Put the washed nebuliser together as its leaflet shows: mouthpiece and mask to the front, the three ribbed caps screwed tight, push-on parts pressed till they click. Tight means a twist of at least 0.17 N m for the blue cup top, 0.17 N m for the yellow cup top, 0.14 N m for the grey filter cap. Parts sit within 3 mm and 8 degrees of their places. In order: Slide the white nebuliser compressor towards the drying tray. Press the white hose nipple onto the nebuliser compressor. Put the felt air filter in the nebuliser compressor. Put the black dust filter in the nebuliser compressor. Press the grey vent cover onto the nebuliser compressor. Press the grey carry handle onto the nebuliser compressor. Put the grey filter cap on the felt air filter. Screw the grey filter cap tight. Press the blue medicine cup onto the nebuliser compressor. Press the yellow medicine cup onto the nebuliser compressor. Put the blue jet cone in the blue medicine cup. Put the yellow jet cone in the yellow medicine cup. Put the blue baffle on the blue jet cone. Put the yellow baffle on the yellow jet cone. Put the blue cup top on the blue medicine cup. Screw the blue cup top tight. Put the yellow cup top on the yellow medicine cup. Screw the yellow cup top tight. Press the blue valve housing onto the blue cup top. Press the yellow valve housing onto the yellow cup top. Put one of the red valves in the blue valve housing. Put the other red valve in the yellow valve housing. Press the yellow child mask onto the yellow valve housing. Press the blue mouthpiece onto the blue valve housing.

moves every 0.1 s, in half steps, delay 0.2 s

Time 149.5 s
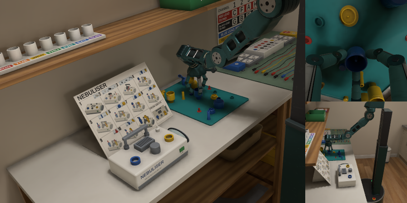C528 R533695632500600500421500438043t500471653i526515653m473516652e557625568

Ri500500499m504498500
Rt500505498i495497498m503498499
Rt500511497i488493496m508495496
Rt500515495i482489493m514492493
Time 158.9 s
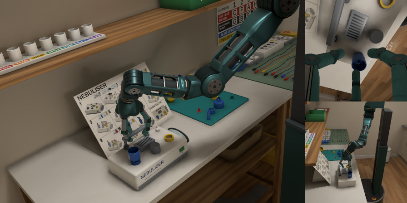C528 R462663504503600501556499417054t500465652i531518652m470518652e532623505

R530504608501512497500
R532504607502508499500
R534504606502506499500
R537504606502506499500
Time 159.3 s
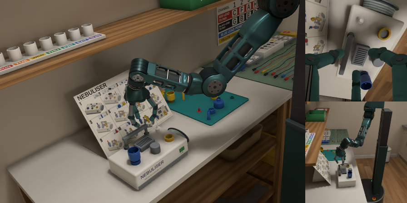C528 R468663525504600499550497413055t500464652i531518652m469518652e535628513

R537504606502506499500
R536504605
R537506604501504497500
R538508605
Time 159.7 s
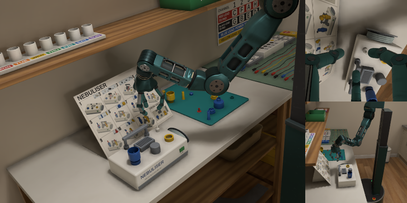C528 R476664550505600500546498411055t500464652i531518652m469518652e542633526

R538510605498502497500
R537510606496500498500
R537510606495500496500
R536514605
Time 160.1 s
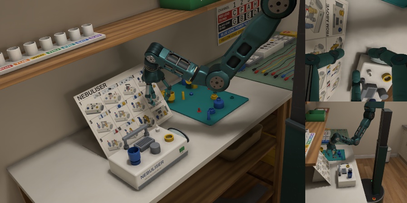C528 R485666572507600498545495411055t500464652i531518652m469518652e546634537

R536516605496500498500
R536518605496500500500
R531518605497500502500
R529522606499500503500
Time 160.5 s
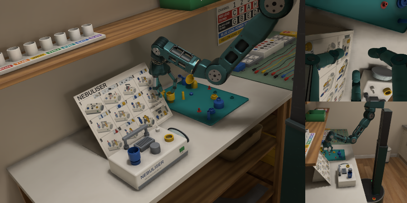C528 R492669594509599494545491411055t500464652i531518652m469518652e548631548

R525524607500498504500
R516532603504498507500
R507538596508498509500
R502542581511498510500
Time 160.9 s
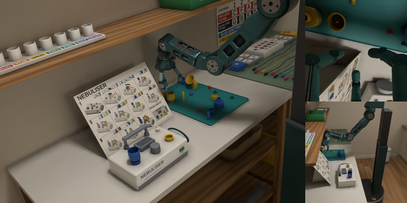C528 R497675617506600494546491411055t500464652i531518652m469518652e549626560

R497544560510498508500
R496542535
R496536516505500504500
R496520505
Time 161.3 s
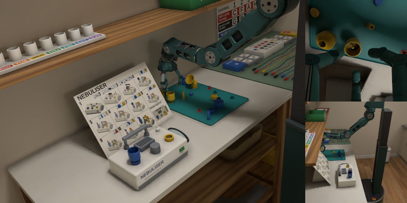C528 R498683630501600498547498412055t500464652i531518652m469518652e550622566

R499508498
hold
hold
hold
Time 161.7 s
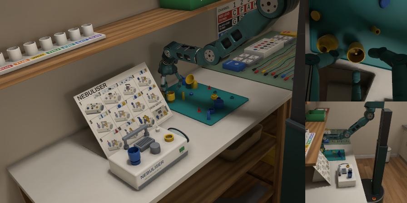C528 R497687631500600500547500412055t500464652i531518652m469518652e549620567

hold
R498512501
R498524501
R500530500
R500530500t500502500i498499500m502499500
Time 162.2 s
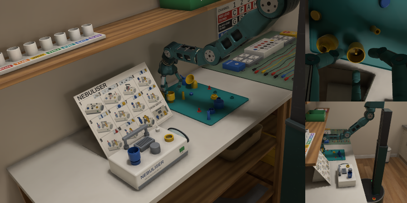C528 R497688631500600500547500412055t500464652i531518652m469518652e549620568

R500524500t500504500i496498500m504498500
R500516500t500504500
Rt500504500i496498500m504498500
R500502500t500504500i496498500m504498500
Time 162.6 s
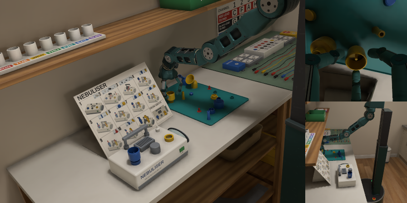C528 R497694631500600500547500412052t500466652i530517652m471517652e548618569

Rt500504500m504498500
Rt500504500i496498500m504498500
Rt500499500i500500501m500500501
Rt500504499i494496498m506497498
